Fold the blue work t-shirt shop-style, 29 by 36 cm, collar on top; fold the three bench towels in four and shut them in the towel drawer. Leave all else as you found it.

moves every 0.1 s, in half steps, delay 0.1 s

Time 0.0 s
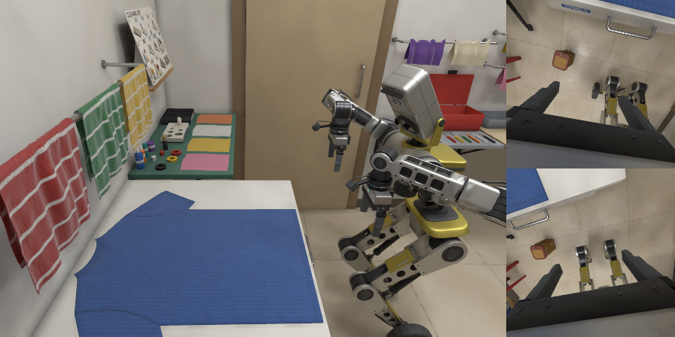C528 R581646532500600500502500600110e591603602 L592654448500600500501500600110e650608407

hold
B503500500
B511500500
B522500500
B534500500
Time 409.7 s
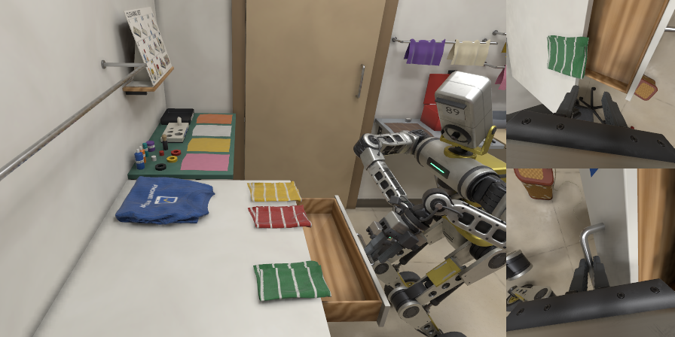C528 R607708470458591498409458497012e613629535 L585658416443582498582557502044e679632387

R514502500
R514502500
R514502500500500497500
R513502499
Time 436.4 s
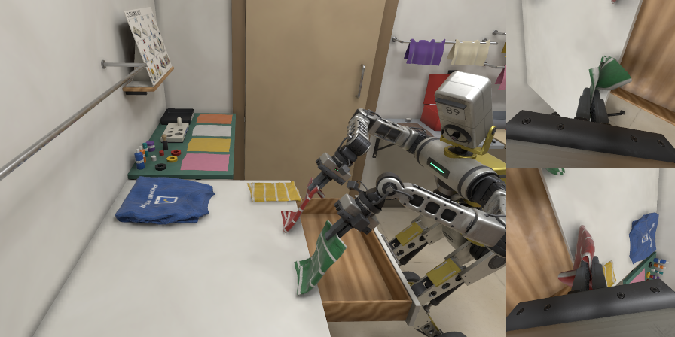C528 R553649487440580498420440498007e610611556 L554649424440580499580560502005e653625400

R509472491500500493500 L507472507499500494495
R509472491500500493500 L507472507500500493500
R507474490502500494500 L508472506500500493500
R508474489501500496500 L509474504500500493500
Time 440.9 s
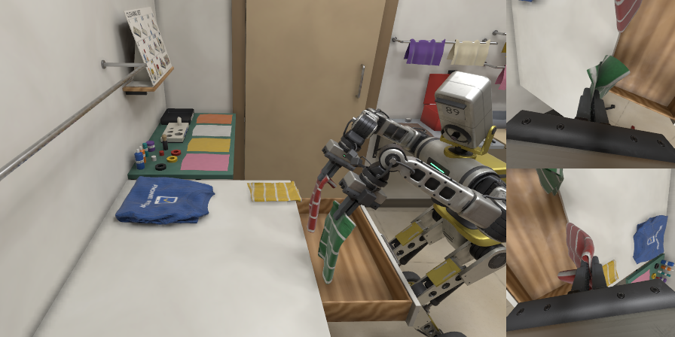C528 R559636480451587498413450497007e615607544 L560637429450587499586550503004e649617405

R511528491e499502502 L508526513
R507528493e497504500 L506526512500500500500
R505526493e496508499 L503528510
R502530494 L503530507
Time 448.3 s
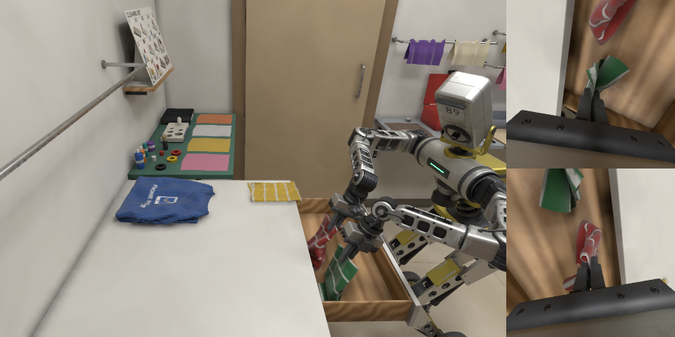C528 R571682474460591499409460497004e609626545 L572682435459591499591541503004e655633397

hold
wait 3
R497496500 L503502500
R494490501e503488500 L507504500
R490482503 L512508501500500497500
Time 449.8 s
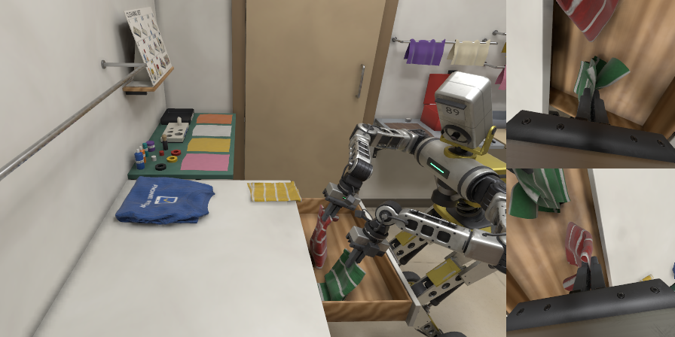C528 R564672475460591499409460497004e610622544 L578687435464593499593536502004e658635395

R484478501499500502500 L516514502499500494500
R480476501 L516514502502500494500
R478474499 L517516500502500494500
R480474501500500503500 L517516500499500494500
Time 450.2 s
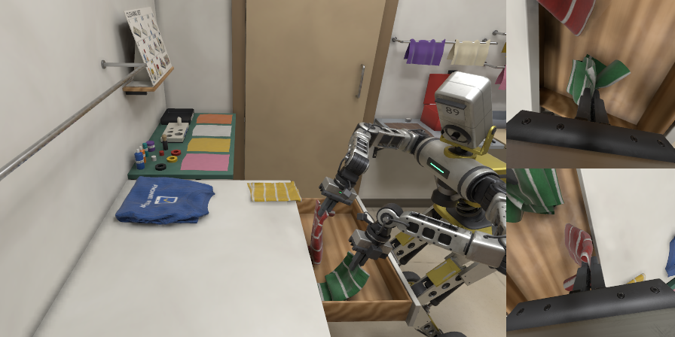C528 R560667475459591498409459497004e611621543 L582690435468595499595532503004e659636395

R479476502 L517518500499500494500
R482478502 L519518501502500494500
R484482501 L519518501502500494500
R487488501 L519516501499500494500
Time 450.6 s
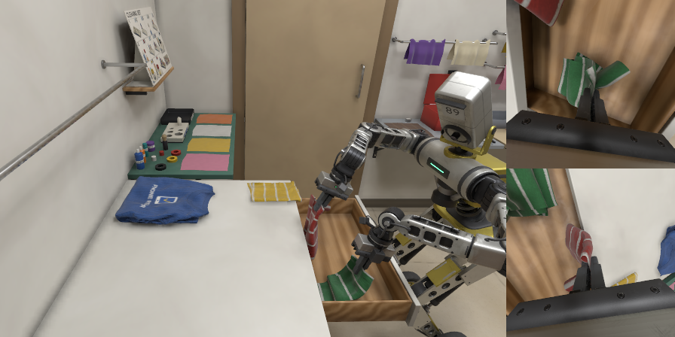C528 R556662476458591499409458497004e612620541 L586694435472596499596528503004e660637394

L519518501499500494500
R496508499 L520520499500500493500
R498520499 L520520499500500493500e503498500
R500526500500500497500 L519518501500500493500
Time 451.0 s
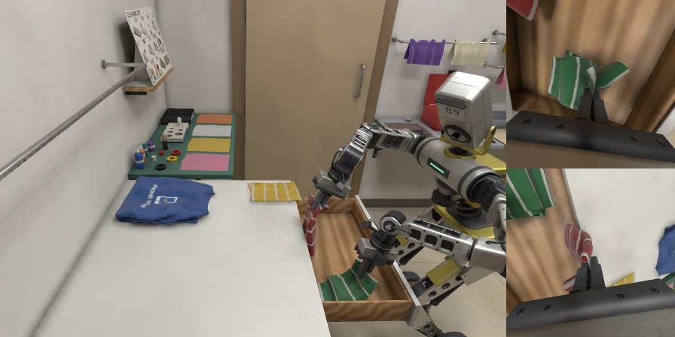C528 R555662476458591499409458497004e612620539 L590698435476597499597524503004e661638393

R502524501 L516514502500500493500
R504522501500500497500 L514514500
R510520500 L513512499501500496500
R514520500501500498500 L512510501501500496500
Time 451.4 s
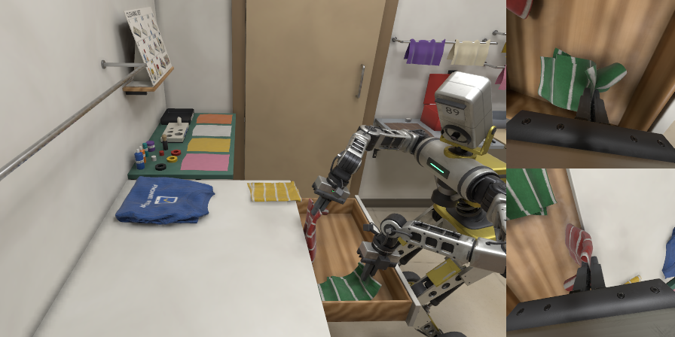C528 R556667476460592498409460497004e611622540 L594701436480598499598520503004e662638393

R519520501501500496500e497498508 L510510500501500496500
R524518500 L510510500501500496500
R524516500 L510508500
R522518501500502497500 L509508501500500497500
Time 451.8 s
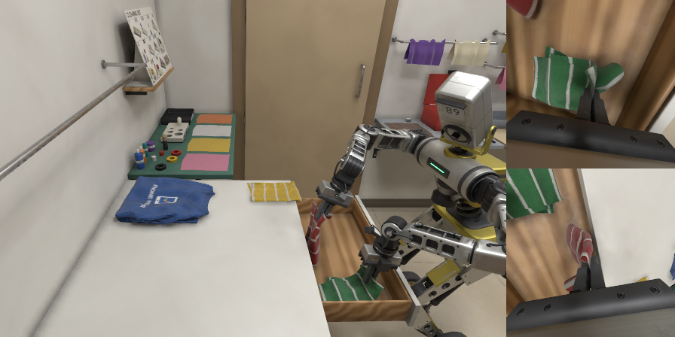C528 R560671476461592498408461497004e611622542 L596703435483599500598517503004e662639393

R522518501501502496500 L509508501500500497500
R523518499 L509508501500500497500
R523518499500500497500 L510508500500500497500
R520516499501500496500 L508506499
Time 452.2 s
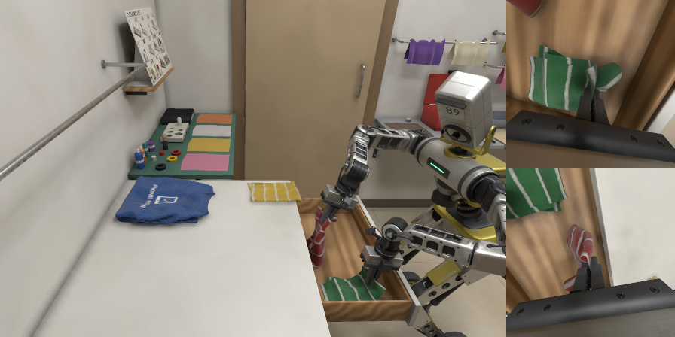C528 R565675476463593499407463498004e610623544 L598705436484599499599516503004e663639392

R520516499 L507506500
R521516498500500497500 L507506500
R520516499500500497500 L507506500501500498500
R520516499501500496500 L507504500
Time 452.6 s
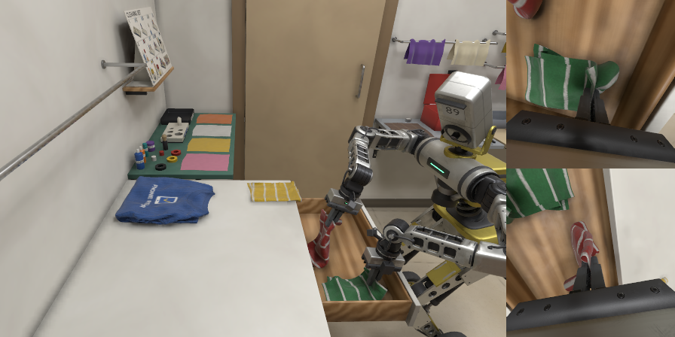C528 R570679475465594499406465498004e609625545 L600706436485599500599515503004e664640392

R521516498 L504504501
R518512498500500497500 L504504501
R513508499 L504502501500500497500
hold
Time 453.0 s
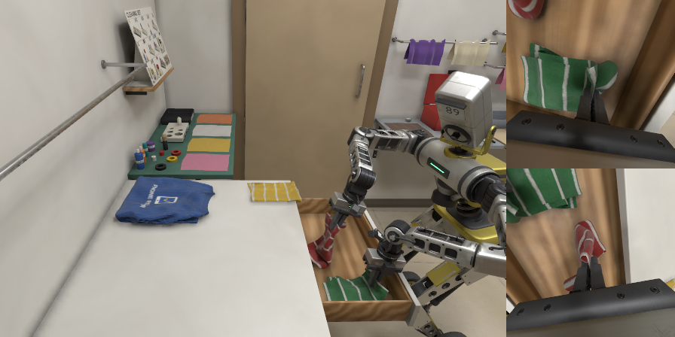C528 R573682475467594499406467498004e609626545 L601707436485599500599515503004e664640392

hold
hold
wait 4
R506504499
R510508500501500498500
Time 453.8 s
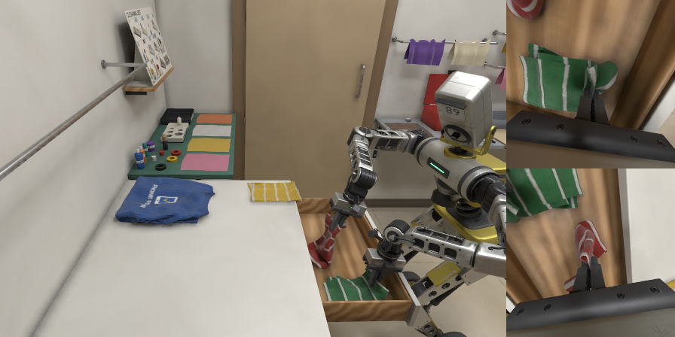C528 R574682475467594499406467498004e608626546 L601707436486599500599514503004e664640392

R513514499
R517516500501500496500
R520518499
R519518501499500494500
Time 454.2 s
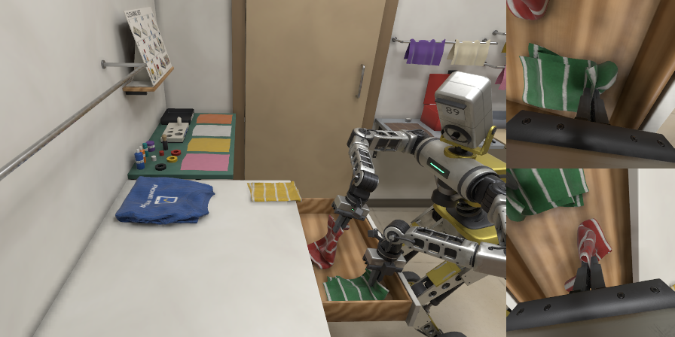C528 R577685475469595499405469497004e608627546 L601707436486599500599514503004e664640392

R519518501
R520518499501500496500
R518518498501500496500e501500498
R520518499
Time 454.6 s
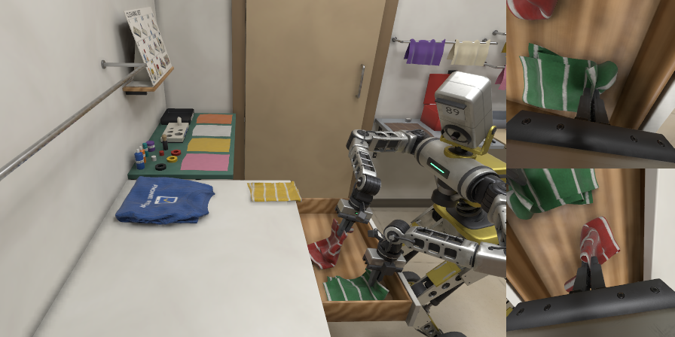C528 R581689475472596499404472497004e608629546 L601707436486599500599514503004e664640392

R520516499501500496500 L500500500
R519518501
R520518499501500496500
R520518499501500496500
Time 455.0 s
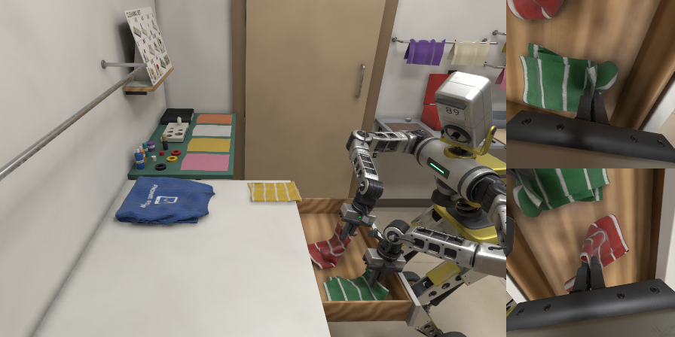C528 R585693475474597500403474497004e608630546 L601707436486599500599514503004e664640392

R520518499501498496500
R518518498499498494500
R518518498499500494500
R520518499
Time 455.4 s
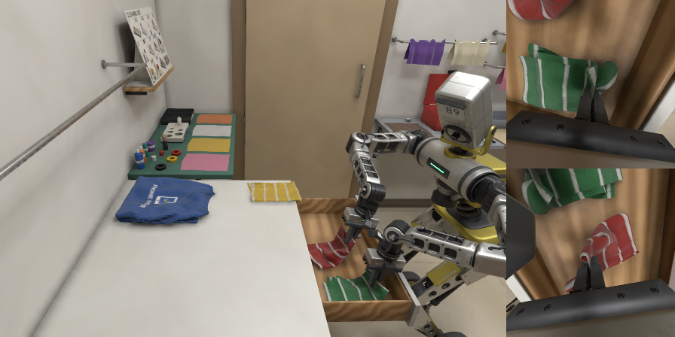C528 R589697474478597499403478496004e608632546 L601707436486599500599514503004e664640392

R519518501501500496500
R519518501501500496500
R520518499501500496500
R520518499499500494500
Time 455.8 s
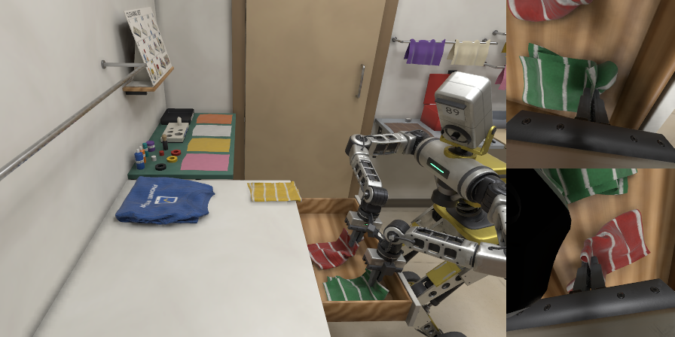C528 R594701474481598500402481496004e608635546 L601707436486599500599514503004e664640392

R520518499499500494500
R519516501501500496500
R520516499501500496500
R520518499501500496500
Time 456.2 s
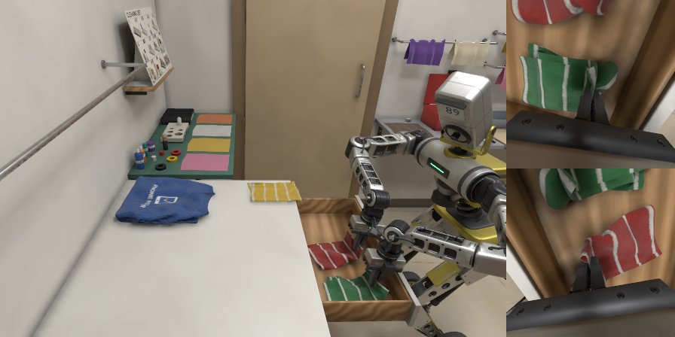C528 R599705474484599499401484497004e607637546 L601707436486599500599514503004e664640392

R517514500501500496500
R510510500
R506504499
hold
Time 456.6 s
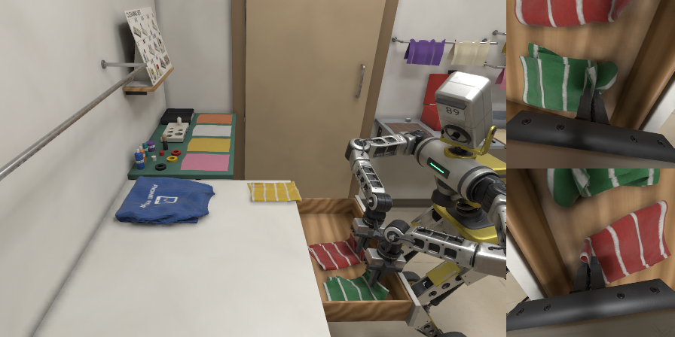C528 R601707474486599500401486496004e608639545 L601707436486599500599514503004e664640392

R500500500
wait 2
R502500501500500500510 L496494499499500502500
R504500501500500500508 L491488499500500503500
R507500500 L486480500499500504500
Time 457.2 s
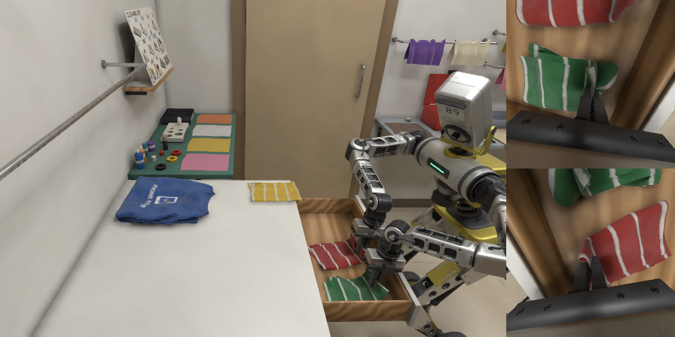C528 R601707474486599500401486496014e608639545 L600707436486599499599514503004e664640392

R509502501498502499508 L483476500499500504500
R509502501 L480474501501500506500
R507500500501500498506 L478474499501500506500
R506500499 L480474498499500504500
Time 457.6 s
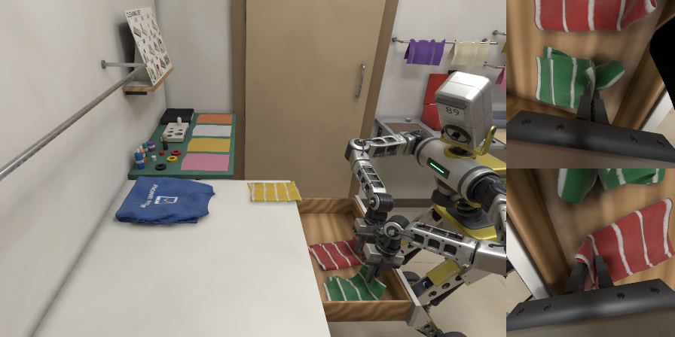C528 R603708475486599499401486497026e607639545 L596701436482598500598518503004e663638392

R503500500500500500500 L480474498498500506500
R502498501 L478474499500500507500
R500494500 L478476499501500506500
R500490500 L478478499501500506500
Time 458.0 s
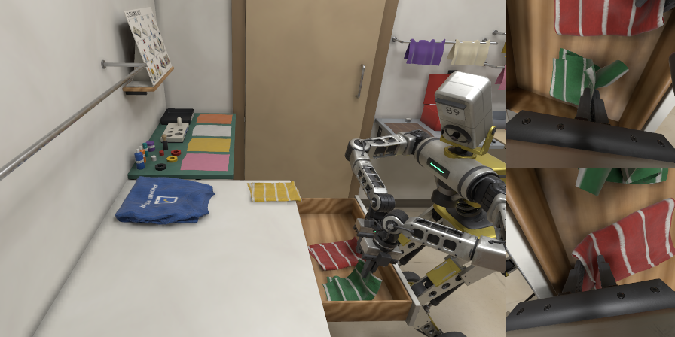C528 R604707475486599500401486497026e607639545 L592696435478597499597522503004e662637393

R500488500 L478476499500500507500
R502486501 L476476500500500507500
R502482501e500484500 L476476500500500507500e491486506
R500480500 L477478498500500507500
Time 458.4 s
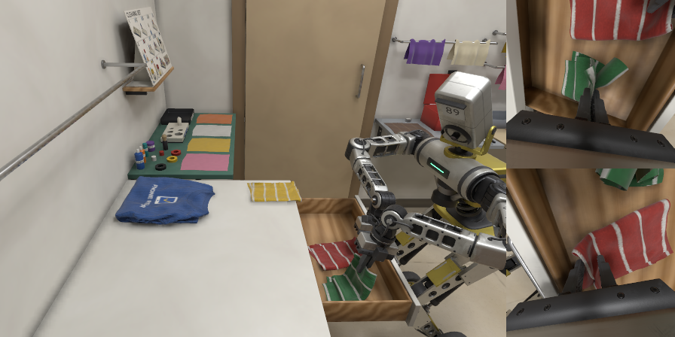C528 R604705475486599500401486497026e607638546 L587691435473596499596527503004e661636394

R500480500 L477476498500500507500
R500480500 L477478498498500506500
R500480500 L477476498498500506500
R500482500 L476476500501500506500
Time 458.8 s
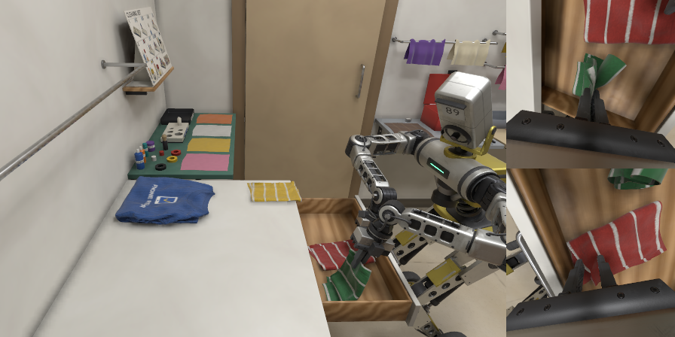C528 R604700475486599500401486497026e607635546 L582686435468595499595532502004e659634395

R500484500 L476476500501500506500
R498482499 L476478500499500504500
R497482500499500502500 L477476498499500504500
R499482502500500503500 L477476498
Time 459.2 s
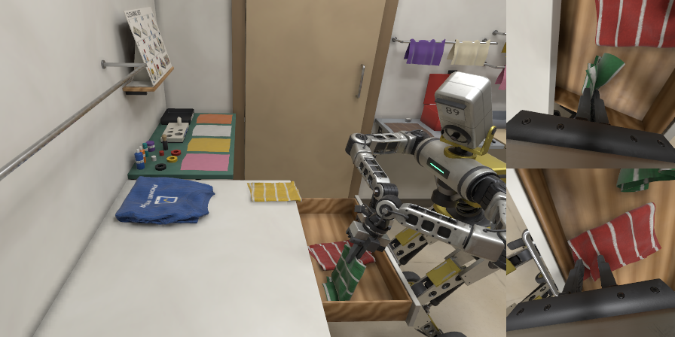C528 R604696474486599499401486497026e607632546 L576680435464593499593536502004e656632397

R498482503500500503500 L477476498499500504500
R498482503 L477478498
R497480505 L477478498499500504500
R498480503500500503500 L477476498
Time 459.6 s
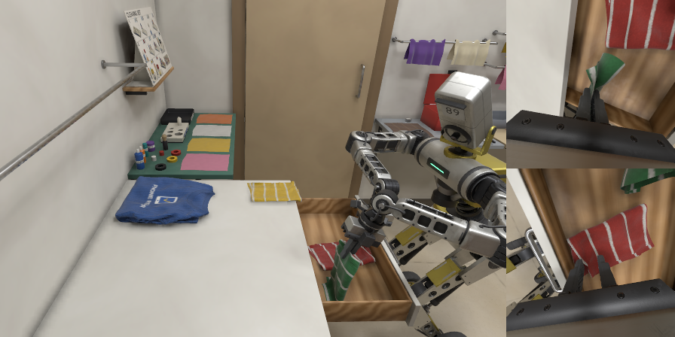C528 R603693475485599499401485497026e607631547 L572676434462593499593538502004e654631398

R498480503500500503503 L477476498499500504500
R497480505 L476476500501500506500
R494478505499500502500 L476476500
R493476507499500504500 L474474499
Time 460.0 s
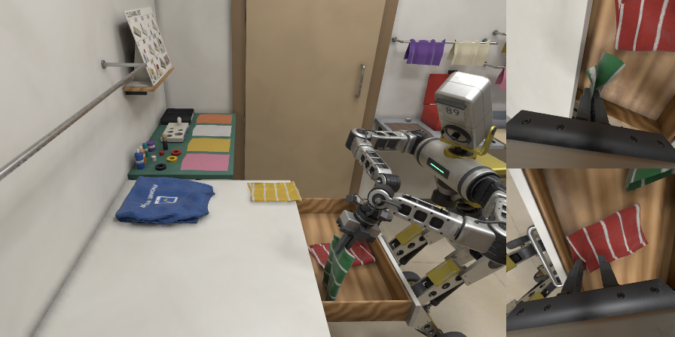C528 R603688476484599500401484497029e607628548 L566671434459591499591541502004e651630400

R491476509e501476508 L473472500499500502500
R489476512500500503500e500480510 L471472499
R490474515499500504500e499484512 L474472499500500503500
R488474516499500504500 L478478499500500503500
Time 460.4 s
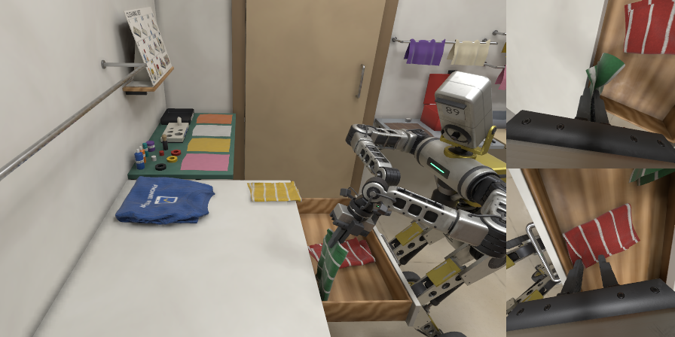C528 R601683478481598499402481497029e607624550 L561665434459591499591541502004e647627404

R486476517499500504503 L484486498
R483478520501500506500 L490502500
R484480523501500506500 L496516499
R485482521501500506500 L498526499500500497500
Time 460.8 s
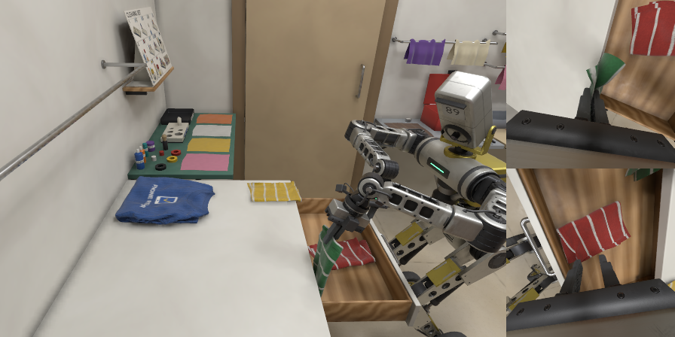C528 R598678482477597499403477497032e607622554 L557662434458591499591542502004e645626406

R487486518499500504500 L503530500
R490488515499500504500 L510528500500500497500
R491490513 L517524500500500497500e509500491
R492490511500500503500 L525522503501500496500
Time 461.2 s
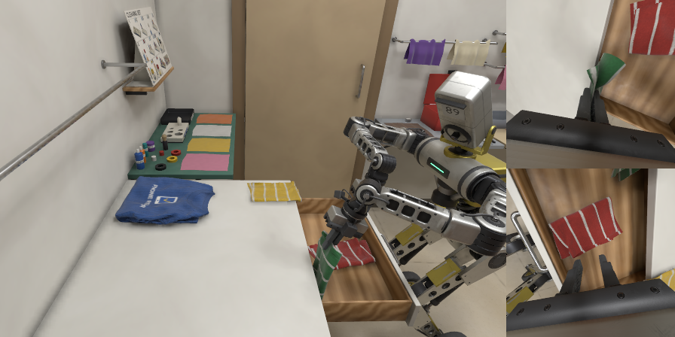C528 R595674486474596499404474497032e607620559 L558668434459591498591541502004e645629405

R493492510500500503503 L529522504
R493492510500500503500 L529524501501500496500
R493492510500500503500 L527524500
R493492510500500503500 L526522501501500496500
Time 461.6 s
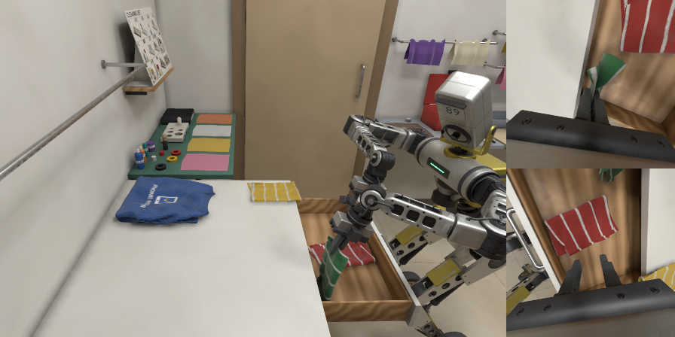C528 R594672488472596499404472497035e607619561 L563673434462592499592538502004e648629402

R493492510500500503500 L526520501501500496500
R493492510500500503500 L526520501501500496500
R494494508 L526522501
R494494508499500502500 L526522501501500496500
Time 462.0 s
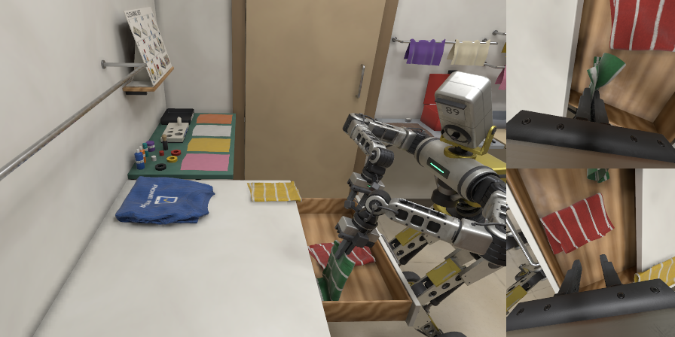C528 R592671490470595499405470497035e607618563 L569678435464593499593536502004e652631400

R494494508 L525520503
R495494507500500503500 L520514502500500497500
R498496503 L514510500500500497500
L507506500
